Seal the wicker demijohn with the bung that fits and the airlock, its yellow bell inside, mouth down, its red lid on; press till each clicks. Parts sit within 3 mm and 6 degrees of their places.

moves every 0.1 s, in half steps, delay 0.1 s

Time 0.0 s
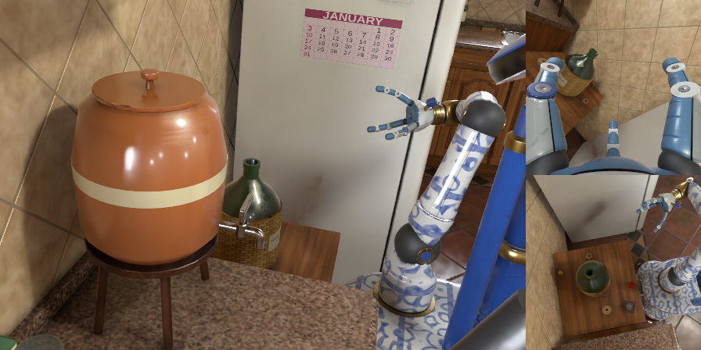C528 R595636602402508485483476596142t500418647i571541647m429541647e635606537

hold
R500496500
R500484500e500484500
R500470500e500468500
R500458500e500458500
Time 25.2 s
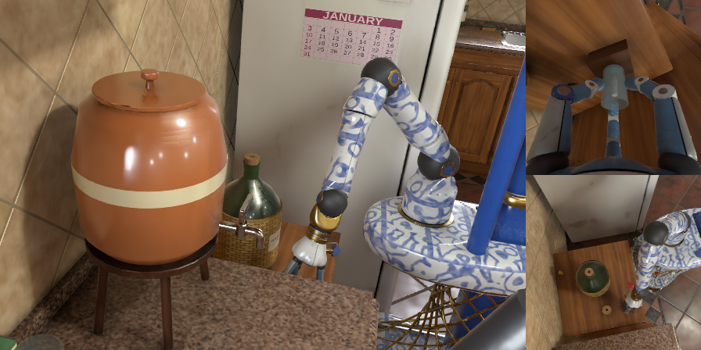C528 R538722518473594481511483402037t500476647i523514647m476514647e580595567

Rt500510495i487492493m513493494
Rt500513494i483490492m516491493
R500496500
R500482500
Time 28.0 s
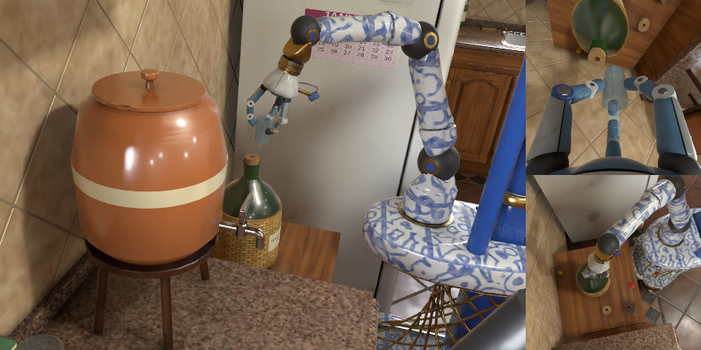C528 R510632568467594495463483409034t500477646i522513646m478513646e608577597

R485528529
R495518509
R499506503
hold
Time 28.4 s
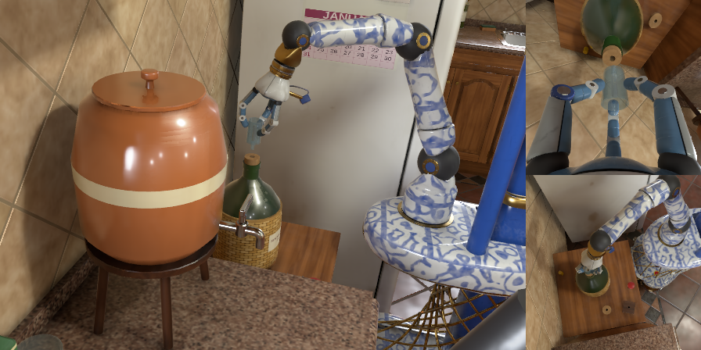C528 R506636574467594497461483410034t500477646i522513646m478513646e605579600

hold
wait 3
R499504503500500496500
R497512503498500492500
R495518504498500492500
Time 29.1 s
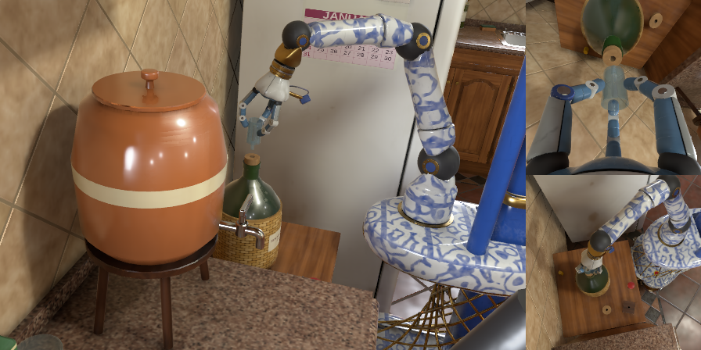C528 R506636575468595497460484410034t500477646i522513646m478513646e604579600

R499520503e486508513
R500516500
R500516500
R500520500
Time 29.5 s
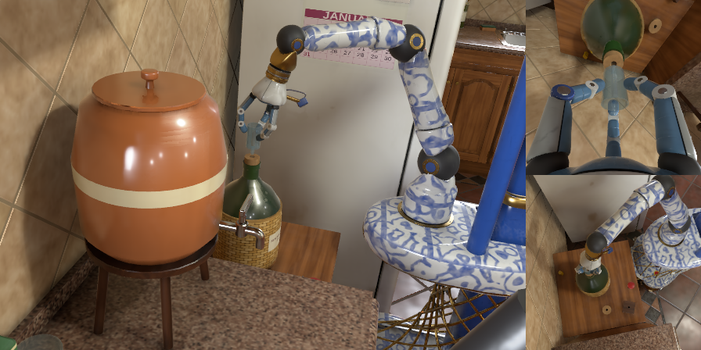C528 R506640575472596496460485410034t500477646i522513646m478513646e601581602

R501522502
R501524502
R500522500
R499514498
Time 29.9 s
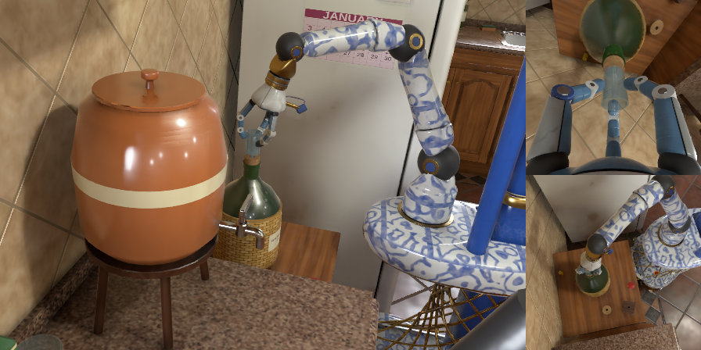C528 R506645575472596497460485410034t500477646i522513646m478513646e601581603

R500504500
hold
hold
R500504500t500514494i481490491m516489492
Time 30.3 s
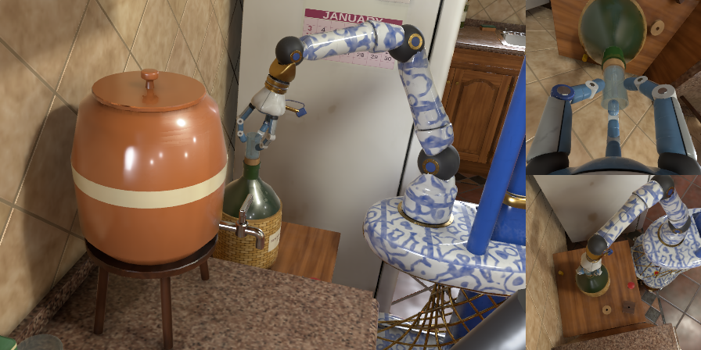C528 R506647575472596496460485410034t500477646i522513646m478513646e601581603

R500508500t500517492i477488488m520487489
R500512500t500518492i476487487m521487489
R500516500
R499520498i478487488
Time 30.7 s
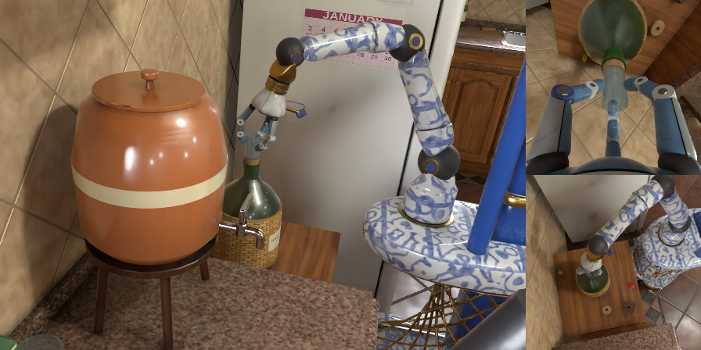C528 R506648575471596496460485410033t500478646i521513645m477512645e601581603

R499522498
R497522499
hold
R497514499
R497506499
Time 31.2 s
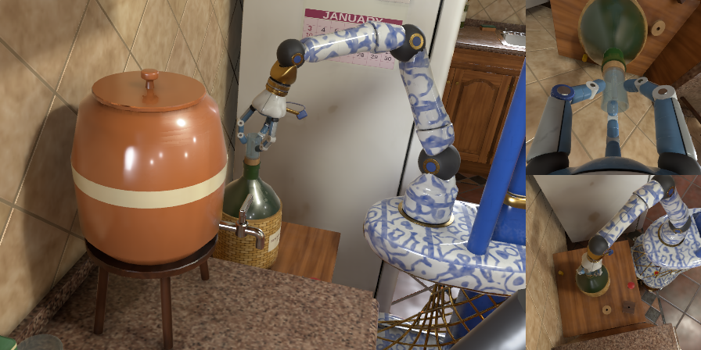C528 R507648575471596497460485410032t500478645i520514645m477512645e601581603

R497498499
R497494499
R497492499
hold
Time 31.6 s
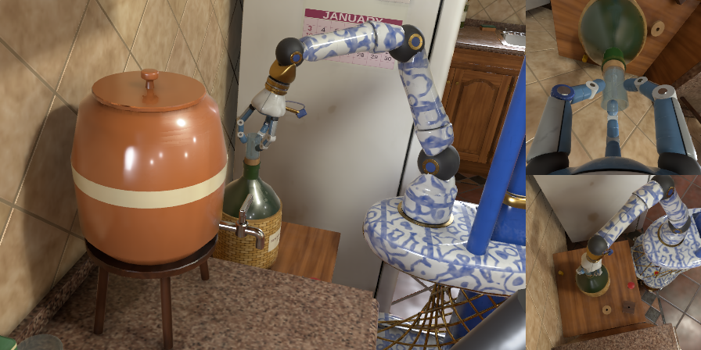C528 R506648575472596497460485410033t500478646i521513645m477511645e601581603

R499494498500500500500
hold
R500494500
hold
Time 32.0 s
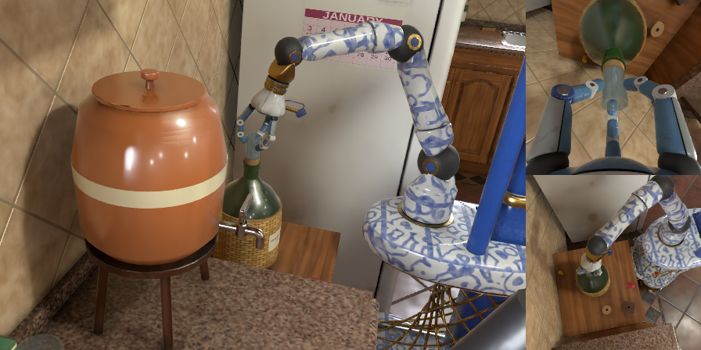C528 R506647575473596497460486410033t500477646i521513646m478511646e601581603

Rt500514494i482490492m516492493
Rt500505498i494497498m506497498
R500496500t500499500i501500500m499500500
Rt500499500i501500500m499500500
Rt500499500i501501500m498501500
Rt500498499i501501499
Rt500493500i504503500m495503500
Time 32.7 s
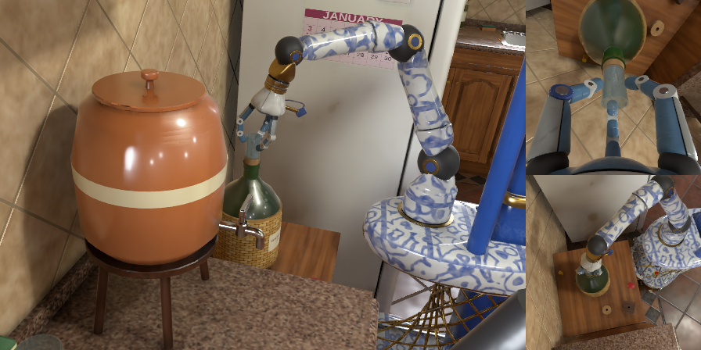C528 R506647575472596497460485410037t500475646i524514646m476512646e601581603

Rt500490500i507505500m493505500
Ri506504500m495505500
Ri504502500
Rm499502500
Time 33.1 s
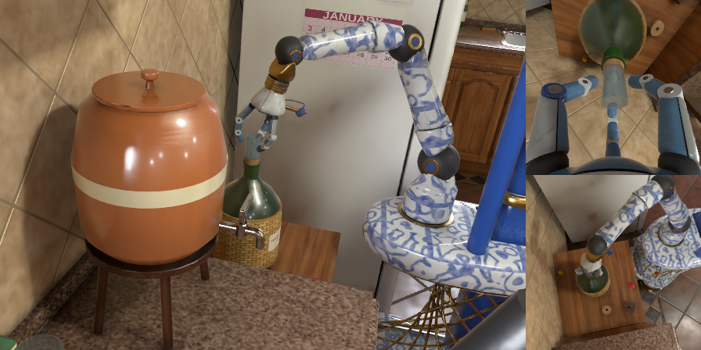C528 R506647575472596497460485410052t500466646i529517646m470516646e601581603

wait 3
R500498500
R500484500
R500464500
R498438501
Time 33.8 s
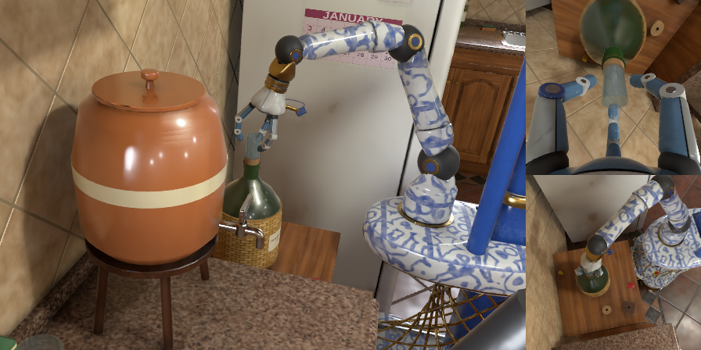C528 R506646575472596497460485410055t500464646i531518646m469518646e601581602

R492420506501498502500
R466432527504494505500
R439456550508488507500
R419486563510484508500
